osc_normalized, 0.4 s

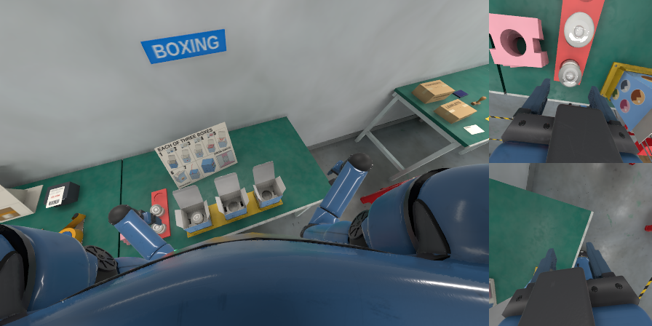R 384 -502 257, 18 -17 -97, -77 -64 -3, 60. L 292 437 136, 0 -1 -100, 20 -98 1, 76. Base. Camera 96 -8 991, 50 -6 -87, -12 -99 0

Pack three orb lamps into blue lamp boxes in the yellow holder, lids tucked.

[0.000, 0.000, 0.000, 0.000, 0.000, 0.000, -0.27, -0.006, 0.005, -0.064, 0.007, 0.002, 0.009, -0.62, 0.000, 0.000, 0.000]
